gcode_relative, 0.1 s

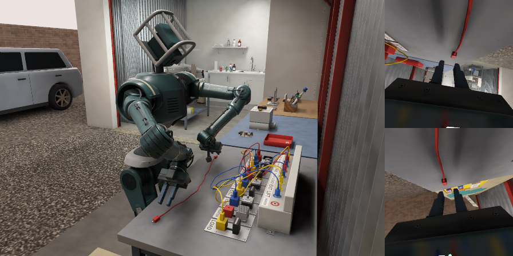R 236 -335 58, 0 -78 -62, 100 0 1, 24. L 234 226 57, 0 79 -62, -100 -1 -1, 24. Base. Camera 695 -1114 603, -39 88 -28, 91 41 1

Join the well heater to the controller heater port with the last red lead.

T1 G91 G1 X-2.5 Y-1.0 Z-2.2 A-0.3 B0.2 C0.0 S23.7
T2 G91 G1 X-2.5 Y1.2 Z-2.2 A0.1 B-0.1 C-0.1 S23.8
